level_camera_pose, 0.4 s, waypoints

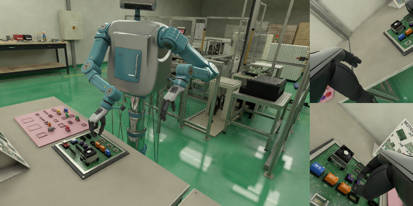R -265 536 846, -3 100 -5, -70 -6 -71, 6, tips 15 33 123, 16 62 125, 7 44 66. L 90 392 835, 0 100 0, 53 0 85, 96, tips 15 12 123, 21 -106 124, 4 -106 125. Base. Camera 622, 2 38 93, 100 -6 0
R434634461497600495430494429006t500500500i500500500m500500500 L523598459500600500553500585096t500500500i500500500m500500500 B500500500

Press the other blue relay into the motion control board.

R434632461496600497430495429009t500498501i499502500m500500506
